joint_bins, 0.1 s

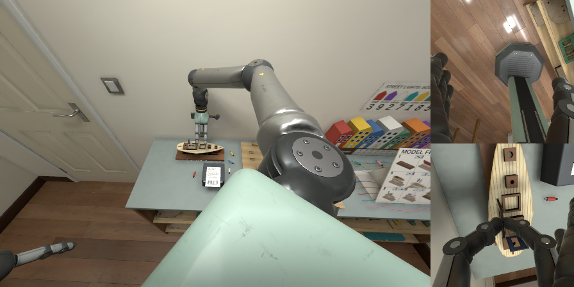R joints 94 56 -113 68 -77 18 -25, 535 -478 172, -10 13 -99, -59 79 17, 0, tips 0 -7 144, 23 87 141, 0 7 146, -23 79 145. L joints 124 45 -122 127 -71 15 -103, 432 222 302, 0 0 -100, 0 -100 0, 126, tips 0 76 145, 23 -74 147, 0 -74 147, -23 -74 147. Torso joints 842. Base. Head -51 49. Camera 105 -62 766, 41 -51 -75, -78 -63 0

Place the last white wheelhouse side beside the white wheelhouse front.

126 118 128 117 128 131 127 0 128 128 128 128 128 128 128 128 128 128 128 128 128 128 128 128 128 128 128 255 128 128 128 128 128 128 128 128 128 128 128 128 128 128 128 128 128 128
